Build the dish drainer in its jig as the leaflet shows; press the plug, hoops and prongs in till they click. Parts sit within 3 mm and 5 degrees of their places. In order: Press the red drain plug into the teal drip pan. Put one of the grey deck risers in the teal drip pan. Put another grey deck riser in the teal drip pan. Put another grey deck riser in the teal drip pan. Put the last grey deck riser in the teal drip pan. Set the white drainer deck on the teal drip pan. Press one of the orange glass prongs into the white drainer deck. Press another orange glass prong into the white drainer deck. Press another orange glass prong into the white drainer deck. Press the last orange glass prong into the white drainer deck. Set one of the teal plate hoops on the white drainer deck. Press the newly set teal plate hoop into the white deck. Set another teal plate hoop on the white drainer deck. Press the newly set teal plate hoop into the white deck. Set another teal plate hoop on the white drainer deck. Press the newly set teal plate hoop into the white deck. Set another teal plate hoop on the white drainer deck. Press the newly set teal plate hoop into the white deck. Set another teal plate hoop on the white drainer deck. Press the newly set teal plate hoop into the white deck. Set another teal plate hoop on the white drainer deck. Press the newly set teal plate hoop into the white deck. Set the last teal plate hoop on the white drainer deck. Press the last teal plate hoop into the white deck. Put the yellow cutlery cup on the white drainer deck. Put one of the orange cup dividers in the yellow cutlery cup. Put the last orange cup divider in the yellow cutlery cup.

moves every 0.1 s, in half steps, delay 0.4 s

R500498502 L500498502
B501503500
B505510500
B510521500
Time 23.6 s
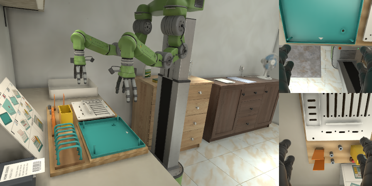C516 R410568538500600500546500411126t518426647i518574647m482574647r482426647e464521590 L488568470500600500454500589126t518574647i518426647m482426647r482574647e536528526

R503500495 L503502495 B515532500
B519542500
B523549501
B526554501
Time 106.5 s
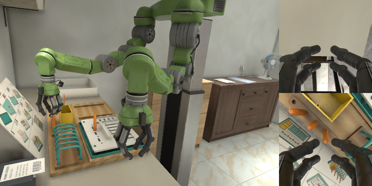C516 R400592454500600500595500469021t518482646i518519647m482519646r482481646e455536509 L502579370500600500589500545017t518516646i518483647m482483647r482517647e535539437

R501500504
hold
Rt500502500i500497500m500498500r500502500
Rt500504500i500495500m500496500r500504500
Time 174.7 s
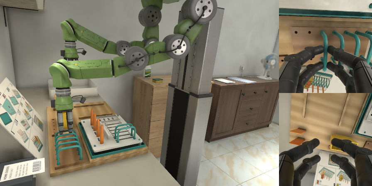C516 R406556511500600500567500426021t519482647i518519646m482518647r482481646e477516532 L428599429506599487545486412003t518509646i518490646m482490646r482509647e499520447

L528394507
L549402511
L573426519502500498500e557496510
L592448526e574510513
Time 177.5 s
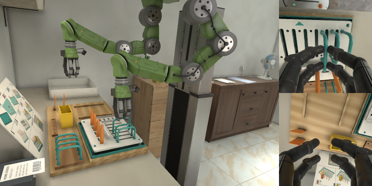C516 R406555511500600500567500426021t519482647i518519646m482518647r482481646e477516532 L486588446507599488546486412003t518509646i518491646m482490646r482509646e559532455

hold
hold
Lt500492496i500511495m500512495r500489495
Lt500497499i500504499m500504499r500496499
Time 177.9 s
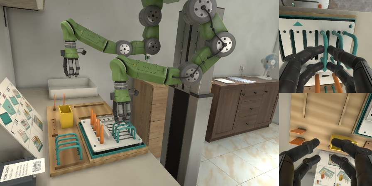C516 R406555511500600500567500426021t519482647i518519646m482518647r482481646e477516532 L486592447508599488547485413003t518509646i518491646m482490646r482509646e558533455

L502498500t500501500i500499500m500499500r500501500
Lt500501500i500499500m500499500r500501500
Lt500502500i500498500m500498500r500501500
Lt500502500i500498500m500498500r500502500
Lt500503500i500497500m500497500r500503500
hold
Lt500502500r500503500
Li500499500
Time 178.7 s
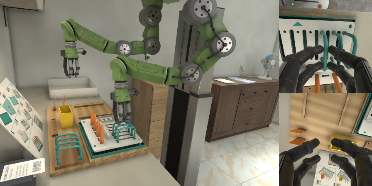C516 R406555511500600500567500426021t519482647i518519646m482518647r482481646e477516532 L486592446508599488547485413008t518512647i518488647m482488647r482511647e559533455

L502498502
L500488502
L501478504t500497500i500503500m500503500r500496500
L502482502505500503500t500495500i500505500m500505500r500494500
L504492497511500506500t500495500i500505500m500505500
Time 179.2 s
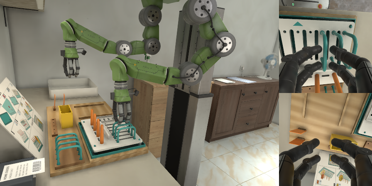C516 R406555511500600500567500426021t519482647i518519646m482518647r482481646e477516532 L486592447508599488547485413013t518515647i518485647m482485647r482515647e559533455

L505500495514500508500t500495500i500505500m500505500r500494500
L505500495514500508500t500495500i500505500m500505500r500494500
L504500497512500508500t500495500i500505500m500505500
L502500500509500506500t500497499i500505498m500505498r500495498
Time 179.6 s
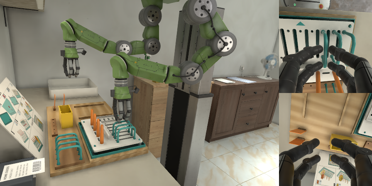C516 R406555511500600500567500426021t519482647i518519646m482518647r482481646e477516532 L486589447505599491547490412005t518511647i518489647m482489647r482511647e560532455

L502508500t500489494i500516492m500516492r500483491
L502514500t500486493i500520490m500519490r500480489
L502518500t500494498i500508497m500509497r500491496
L504524499i500508497r500490496
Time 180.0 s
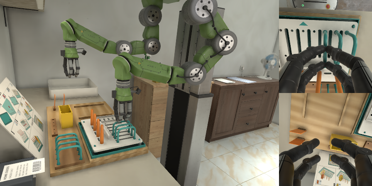C516 R406555511500600500567500426021t519482647i518519646m482518647r482481646e477516532 L486589446500600499547499412000t518506647i518493647m482493647r482507648e562533455

hold
L504522499m500509496
hold
hold
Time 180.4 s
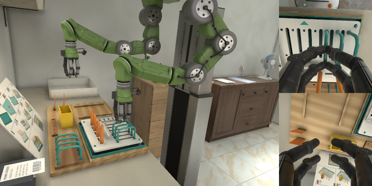C516 R406555511500600500567500426021t519482647i518519646m482518647r482481646e477516532 L486590447499600500547501412000t518505646i518494646m482494646r482505646e562533456

L504496499
L502466498
L484434493
L467420486498500498500t500494497
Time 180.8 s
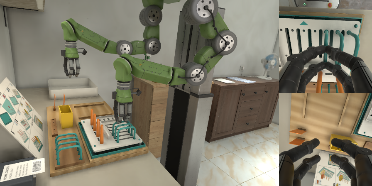C516 R407555511500600500567500426021t519482647i518519646m482518647r482481646e477516532 L486590447499600500547501412000t518505646i518494646m482494646r482505646e562534456

L440448474495500497500t500498498i500505497m500504498r500496497
L418484462493500497500t500505499i500497499m500497499r500504499
L403506457493500497500t500509500i500492500m500492500r500509500
L398514456493502497500t500508500i500491500m500492500r500509500
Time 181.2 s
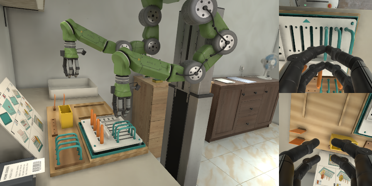C516 R406556511500600500567500426021t519482647i518519646m482518647r482481646e477516532 L484582445500600500547500412000t518505647i518494646m482494646r482504647e561531455

L400516455491502498500i500493501
L402516455492500499500
L403514457492500499500
L405516458492502499500
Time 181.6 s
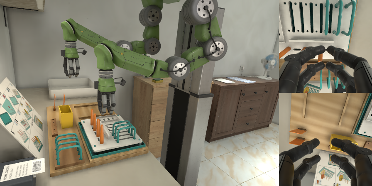C516 R406555511500600500567500426021t519482647i518519646m482518647r482481646e477516532 L464579436503600496546495412009t518513646i518488646m482488646r482512646e537528452

L409522460492502499500
L420530464
L449538477496500503500
L480540489
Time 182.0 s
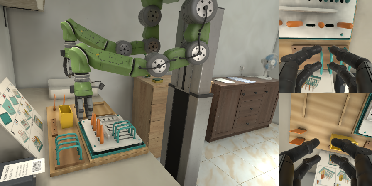C516 R406555511500600500567500426021t519482647i518519646m482518647r482481646e477516532 L446582428506599491546489412014t518515646i518485646m482485646r482515646e521525448

L500528498
hold
hold
hold
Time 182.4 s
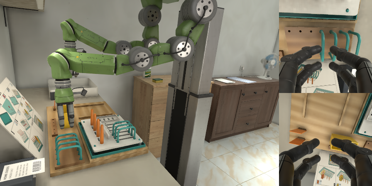C516 R406556511500600500567500426021t519482647i518519646m482518647r482481646e477516532 L432589422508599489546486412014t518515646i518485647m482485646r482515646e503519444

L500514502
L500528502498502500500
L502530500
L502524500t500498500i500503500m500502500r500498500
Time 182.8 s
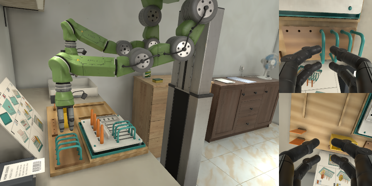C516 R406555511500600500567500426021t519482647i518519646m482518647r482481646e477516532 L432591422507599488546487412014t518515646i518485647m482485646r482515646e503521444

L504518501t500496500i500505500m500504500r500496500
L504510501
Lt500496500i500505500m500504500r500496500
Lt500496500i500505500m500504500r500496500
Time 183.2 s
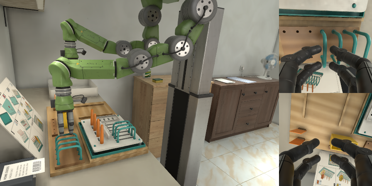C516 R406556511500600500567500426021t519482647i518519646m482518647r482481646e477516532 L431597422507599487545486412014t518515646i518485647m482485646r482515646e502522444

Lt500501500i500501500m500504500r500495500
Lt500498499i500504498m500503499r500497499
Lt500493497i500511495m500509496r500491496
L502496500t500489495i500516492m500514493r500485492
L502472500t500489495i500517492m500515492r500484492
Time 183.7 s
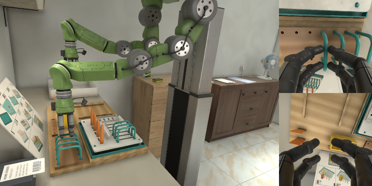C516 R406555511500600500567500426021t519482647i518519646m482518647r482481646e477516532 L431599422506599487545486412006t518511647i518489647m482490647r482511647e502522444

L504444499m500515493
L504416501
L509398504i500516493e504476501
L523394512e515482505
L541404523
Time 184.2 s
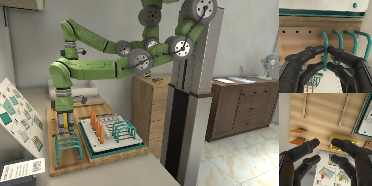C516 R406556511500600500567500426021t519482647i518519646m482518647r482481646e477516532 L431593422506599487545486412003t518510646i518491646m482491646r482509646e503521445

L564426537
L582446548
L592468556502498498500
L596480558
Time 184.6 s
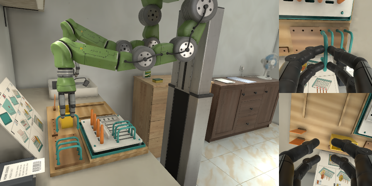C516 R406555511500600500567500426021t519482647i518519646m482518647r482481646e477515532 L435573424505599487545486412003t518510646i518491646m482491646r482509646e508518446

L598488557
L596488558
L596494560
L596502558e583506511
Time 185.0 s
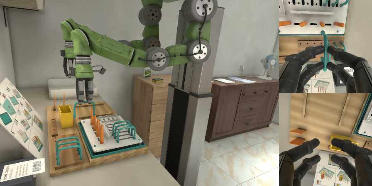C516 R406555511500600500567500426021t519482647i518519646m482518647r482481646e477515532 L453565435505599487546486412003t518510646i518491646m482491646r482509646e525519452

Re498500498 L587530551e574526507
L571560542
L546586528
L523594514
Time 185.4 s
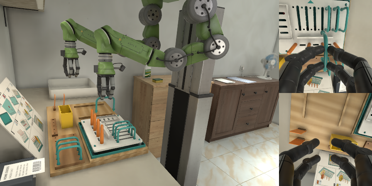C516 R406555511500600500567500426021t519482647i518519646m482518647r482481646e477515532 L470563446505599487546486412003t518510646i518491646m482491646r482509646e540519455

L509580504
L504556501
L504530501
hold
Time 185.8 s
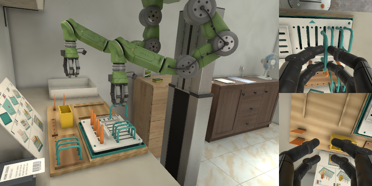C516 R406555511500600500567500426021t519482647i518519646m482518647r482481646e477515532 L482579454506599487546486412003t518510646i518491646m482491646r482509646e554528455

hold
L502498500
L502500500
L502512500
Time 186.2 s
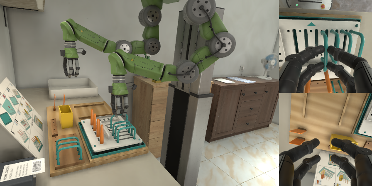C516 R406556511500600500567500426021t519482647i518519646m482518647r482481646e477515532 L482587454506599488546486412003t518510646i518491646m482491646r482509646e555531455

L502524500
L502526500500498500500
L502522502
L502512502
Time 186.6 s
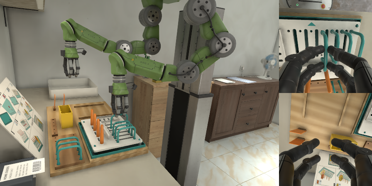C516 R406555511500600500567500426021t519482647i518519646m482518647r482481646e477515532 L483587454506599488546486412003t518510646i518491646m482491646r482509646e555532455

hold
hold
hold
hold
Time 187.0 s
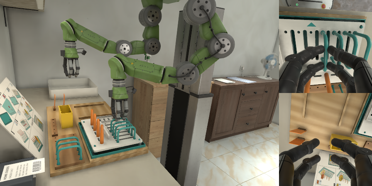C516 R406555511500600500567500426021t519482647i518519646m482518647r482481646e477515532 L483592454507599488546486412003t518510646i518491646m482491646r482509646e555533455

Lt500495498i500508497m500507497r500492497
L502498500t500500501i500501500m500501500r500499500
Lt500501500i500499500m500499500r500501500
Lt500501500i500498500m500499500r500502500
Lt500502499i500498499m500498499r500502499
Lt500503499i500498499m500497499r500502499
Li500498500m500498500r500502500
Lt500501500i500497500m500498500
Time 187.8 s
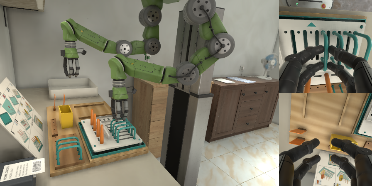C516 R406555511500600500567500426021t519482647i518519646m482518647r482481646e477515532 L483592454506599488546486412006t518511647i518489647m482489646r482511647e556533455

Lt500501501m500498501r500502501
hold
L502496500
L502488502
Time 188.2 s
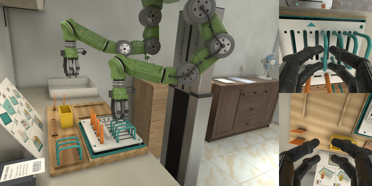C516 R406555511500600500567500426021t519482647i518519646m482518647r482481646e477515532 L483592454506599488546486412011t518514646i518487646m482487646r482513646e556533455

L502480502502500500500t500497500i500502500m500502500r500497500
L502484500507500503500t500495500i500504500m500505500r500495500
L502492498511500506500t500495500r500495500
L504500497511500506500t500495500i500504500m500505500r500495500
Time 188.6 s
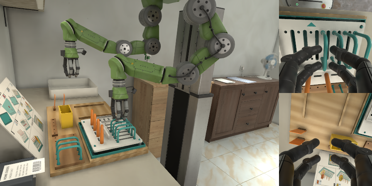C516 R406555511500600500567500426021t519482647i518519646m482518647r482481646e477515532 L483591454506599488546486412014t518515647i518485646m482485646r482515647e556533455

L504500497512500508500t500495500i500504500m500505500r500495500
L504500497511500506500t500495500i500504500m500505500r500495500
L504500497509500504500t500496500i500504500m500505500r500496500
L502506500i500504501
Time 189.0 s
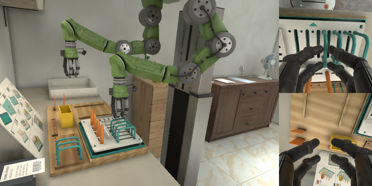C516 R406555511500600500567500426021t519482647i518519646m482518647r482481646e477515532 L483589454503600494547493412004t518509647i518489646m482490647r482510647e557533455

L502514500t500493497i500509497m500509496r500490496
L502518500t500490495i500513494m500514493r500485493
L504524499t500494497i500508495m500509495r500490495
Li500508496
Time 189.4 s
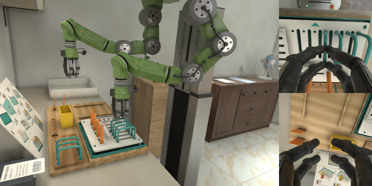C516 R406555511500600500567500426021t519482647i518519646m482518647r482481646e477515532 L483590453500600500547500412000t518505647i518492647m482494647r482507648e560533455

L506522499
Lm500510496
L506520499500500498500
hold
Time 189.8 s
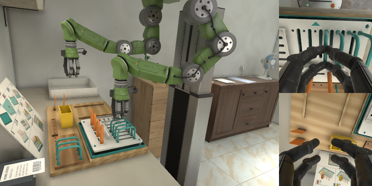C516 R407555511500600500567500426021t519482647i518519646m482518647r482481646e477515532 L482590454499600500547501411000t518504646i518493646m482494646r482505647e559533455

hold
L504492499
L506464497
L511440482
